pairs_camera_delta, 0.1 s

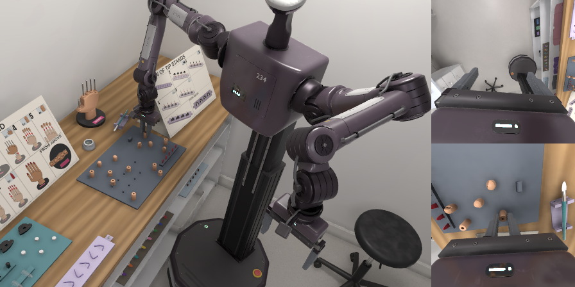R -310 -53 1766, -15 73 67, -87 -42 26, 20. L 158 230 898, -15 73 66, -71 -55 44, 110. Base. Camera 2064, 15 -73 -66

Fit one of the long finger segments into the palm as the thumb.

R: position x=+0 y=+1 z=+0 rotation rx=+0.0 ry=-0.1 rz=+0.0 grip=-19 | L: position x=+0 y=+0 z=+0 rotation rx=+0.0 ry=+0.0 rz=+0.0
